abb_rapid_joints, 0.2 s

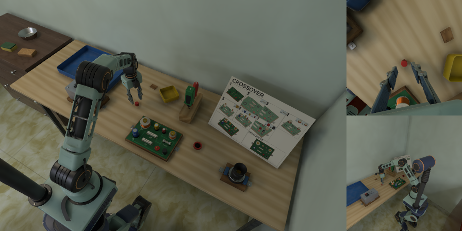R joints -2 40 15 86 -12 57 -47, 575 113 64, -1 -2 -100, 92 -38 0, 46. Torso joints 281. Base. Camera -67 -461 1010, 54 27 -80, 46 -89 1
MoveAbsJ [-2.1,39.6,14.8,85.9,-12.2,56.6,-47.0], vmax, fine, tool0;
g_MoveTo 46.1;
Set_torso [280.7];
Set_base [0.0,0.0,0.0];

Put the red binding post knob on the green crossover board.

MoveAbsJ [-2.2,40.1,14.9,86.1,-12.3,55.4,-47.2], vmax, fine, tool0;
